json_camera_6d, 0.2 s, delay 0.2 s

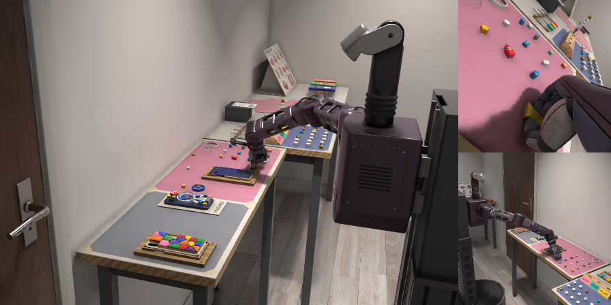R 93 60 1840, -3 94 34, 23 -33 92, 6, tips 15 25 90, 15 50 91, 5 37 61, -8 34 54, -18 33 49. Base. Camera 1500, 3 -94 -34
{"arm": {"position": [0.093, 0.060, 1.840], "rotation": [-0.973, -0.105, 0.207, 0.230, -0.325, 0.917], "gripper": 0.006, "thumb": [0.015, 0.025, 0.090], "index": [0.015, 0.050, 0.091], "middle": [0.005, 0.037, 0.061], "ring": [-0.008, 0.034, 0.054], "little": [-0.018, 0.033, 0.049]}, "base": [0.000, 0.000, 0.000]}

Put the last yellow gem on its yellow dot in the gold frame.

{"arm": {"position": [0.094, 0.055, 1.837], "rotation": [-0.974, -0.103, 0.203, 0.226, -0.325, 0.918], "gripper": 0.004, "thumb": [0.015, 0.025, 0.090], "index": [0.015, 0.049, 0.091], "middle": [0.005, 0.037, 0.060], "ring": [-0.008, 0.034, 0.053], "little": [-0.018, 0.033, 0.049]}, "base": [0.000, 0.000, 0.000]}
